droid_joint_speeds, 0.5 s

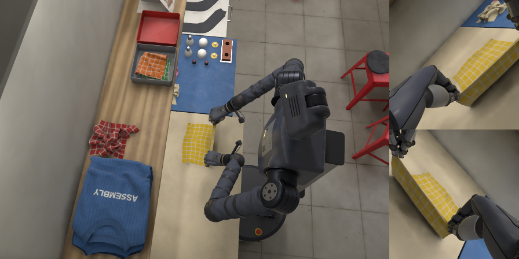R joints -20 49 -30 100 12 -14 24, 335 -266 94, 12 7 -99, 89 43 14, 0, tips 14 40 125, 18 51 126, 2 48 126, -13 46 122, -27 49 109. L joints 38 11 -115 93 -14 -79 109, 321 -45 102, 13 -3 -99, -97 18 -14, 0, tips 13 -44 125, 17 -53 126, 3 -51 127, -12 -45 120, -27 -49 109. Torso joints 931. Base. Camera 326 510 1784, 6 -39 -92, -98 -19 1

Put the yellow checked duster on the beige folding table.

[0.49, 0.07, -0.41, -0.14, 0.36, -0.25, -0.05, 1.00, 0.000, 0.000, 0.000, 0.000, 0.000, 0.000, 0.000, 0.000, 0.000, 0.000, 0.000, 0.000, 0.000, 0.000, 0.000, 0.12, 0.01, 0.11, -0.17, 0.35, 0.35, -0.12, 1.00, 0.000, 0.000, 0.000, 0.000, 0.000, 0.000, 0.000, 0.000, 0.000, 0.000, 0.000, 0.000, 0.000, 0.000, 0.000, 0.000, 0.000, 0.000, 0.000]
